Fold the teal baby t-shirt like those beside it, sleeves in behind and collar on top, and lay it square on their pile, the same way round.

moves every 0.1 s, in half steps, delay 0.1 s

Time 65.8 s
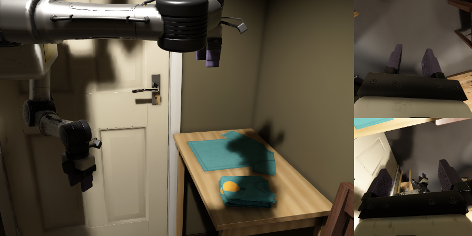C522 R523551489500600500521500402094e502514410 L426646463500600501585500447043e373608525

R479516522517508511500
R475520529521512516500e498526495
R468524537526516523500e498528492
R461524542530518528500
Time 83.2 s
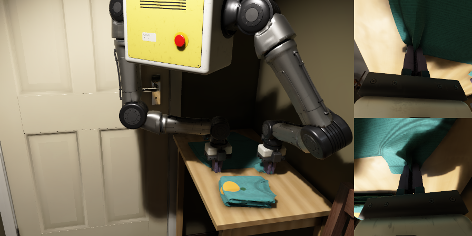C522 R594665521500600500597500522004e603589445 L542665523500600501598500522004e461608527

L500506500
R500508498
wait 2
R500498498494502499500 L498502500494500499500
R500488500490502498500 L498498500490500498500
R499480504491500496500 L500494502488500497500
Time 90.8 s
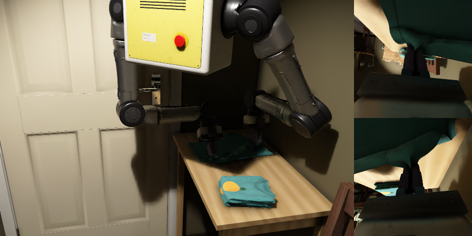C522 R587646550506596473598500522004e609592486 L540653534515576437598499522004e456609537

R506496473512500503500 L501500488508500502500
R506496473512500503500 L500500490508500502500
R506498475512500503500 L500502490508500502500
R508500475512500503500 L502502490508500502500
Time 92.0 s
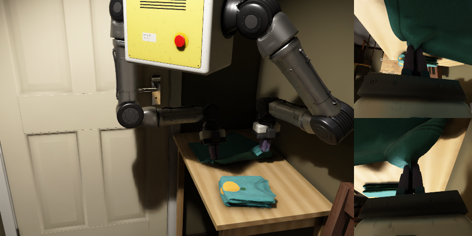C522 R591648535501600494598500522004e615586461 L540655527512586450598499522004e456609532

L500500500
hold
hold
R500500500
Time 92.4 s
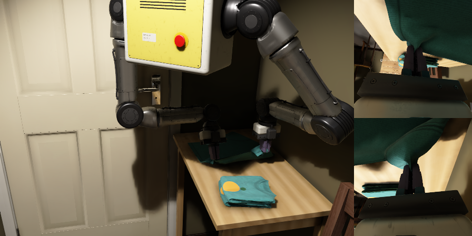C522 R591648534501600495598500522004e615586461 L540655527512587451598499522004e456609532

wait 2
R504504501 L500500502496500501500
R507508504496500499500 L499500504492500500500
R506510508494500499500 L501500506490500500500
R504508509494500499500 L500500508488500497500
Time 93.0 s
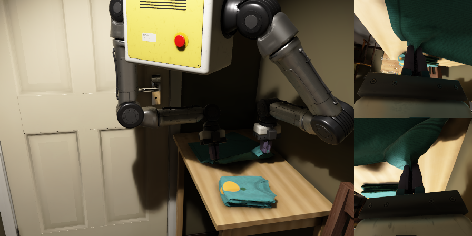C522 R592649534502600493598500522004e615586461 L540655527511585449598500522004e456609532

R504506509494500499500 L501498506488500497500
R504506509492500498500 L501498506488500497500
R504504511492502498500 L500498508486500497500
R501504513492502498500 L498498508484500496500
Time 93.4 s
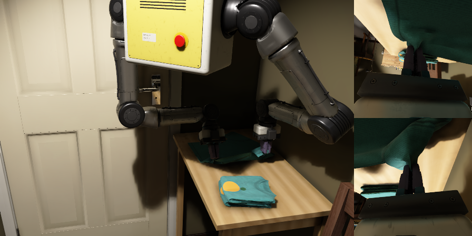C522 R592650536502599489598500522004e615587465 L541654529513580441598500522004e457609533

R499502514492502498500 L498498508484500496500
R498502516492504498500 L498498510484500496500
R498502520492506498500 L499498512482500496500
R498502520490506498500 L499498512480500496500
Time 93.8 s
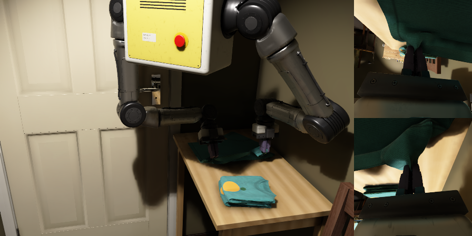C522 R592651540503598483598500520004e613589471 L540654531515572433598500522004e457609535

R496502520490506498500 L500496510480500498500
R495502521490506498500 L497498512480500498500
R496504520490508498500 L497498512480500496500
R494504519490508500500 L497498512480500496500
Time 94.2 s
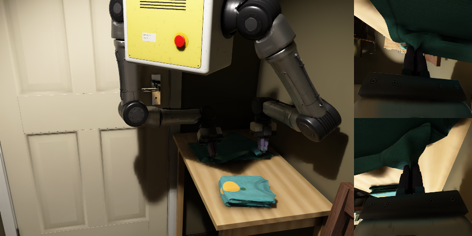C522 R592651544504597475599500515004e611591478 L540653533517561423598501522004e459609537

R494504517490506500500 L498498510480500496500
R496506518488506497500 L498498510480500496500
R496506520488508497500 L497498512482500496500
R494506519490508500500 L497500512482500496500
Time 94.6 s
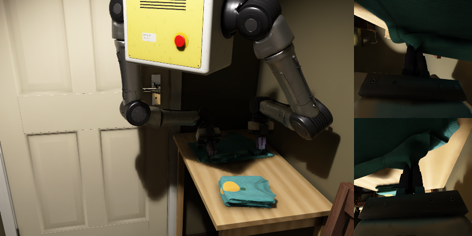C522 R590653548503595467599500510004e608593485 L539653536519549415598500522004e460609539

R495506515490508500500 L498500510482500496500
R495508513490506498500 L498500508482500496500
R495510513492506498500 L498500508484500496500
R495510511492506500500 L498500508486500497500
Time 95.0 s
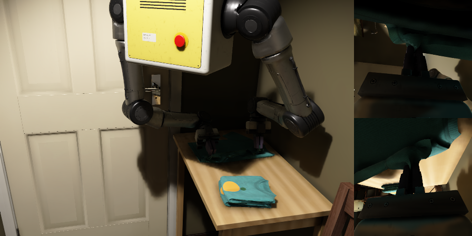C522 R589654551502592460600500505004e605594492 L539653538520536409598500522004e463609542

R497512512492506500500 L499502506488500497500
R497512512494506501500 L499502506488500497500
R496514509494506501500 L498502508490500500500
R498514508494506499500 L499502506492500498500
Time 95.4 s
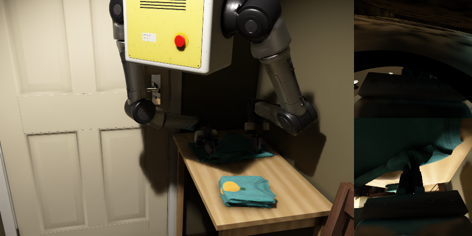C522 R588657554499589454600501500004e602595497 L539653539521527406598500522004e465609543

R499508506496504499500 L500502502494500499500
R500502502
hold
hold
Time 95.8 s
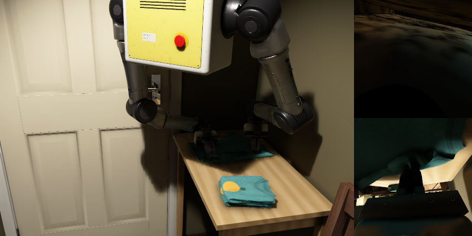C522 R588659555498587452600501497004e600595500 L539654540521522405598500522004e466609545

hold
R500500500500500500533 L500500500500500500524
hold
hold
hold
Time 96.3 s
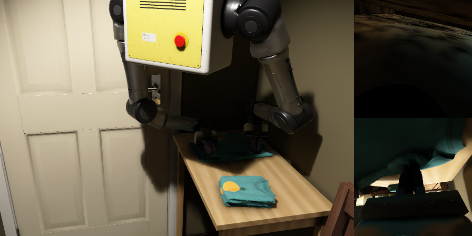C522 R588659555498588452600501497010e600595500 L539654540521522405598500522004e466609545

hold
hold
hold
hold
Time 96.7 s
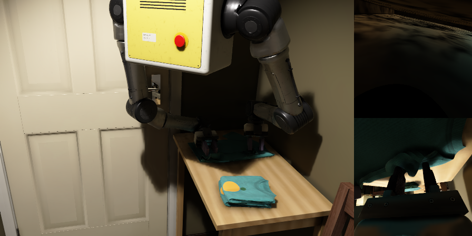C522 R588659555498588452600500497037e600595500 L539654540521522405598500522028e466609545

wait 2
L498500500
L496500499e492498510
L494500499e488498516
L494500501e489500514
L496500501e490502510
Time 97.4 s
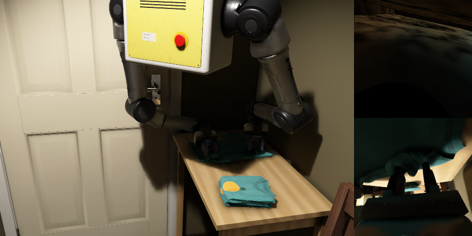C522 R588658555498588452600501497037e600595500 L538654540521523405598500522028e465608546

R500492502504506499500 L497498505502500500500
R501482504509510496500 L497498512506500501500
R500476508513514495500 L496498516508500502500
R497474512515516495500 L496498518508500502500
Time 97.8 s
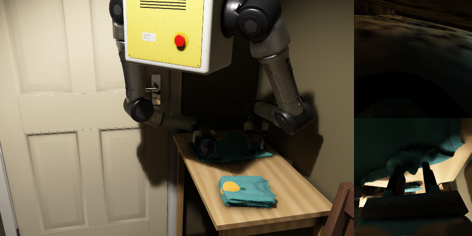C522 R588657555498589455600499494037e600595498 L537653541521524405598501522028e463608548

R494474517515518495500 L496496518508500502500
R493474523517520496500 L496494518508500502500
R491476529520520494500 L496492520510500502500
R493476533520522494491 L496490518512500503500
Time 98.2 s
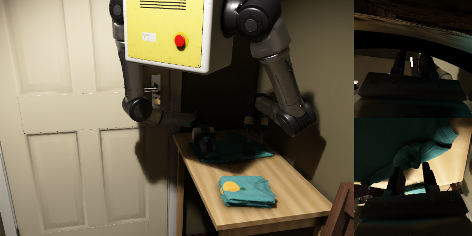C522 R587651559496594466598497480037e601596495 L536652545521530407598500522028e461608550

R489480541520522494500 L496488516512500503500
R487482546520522494500 L497486514510500502500
R487486550520520494500 L497486514510500502500
R487490550518520494500 L497486514510500502500
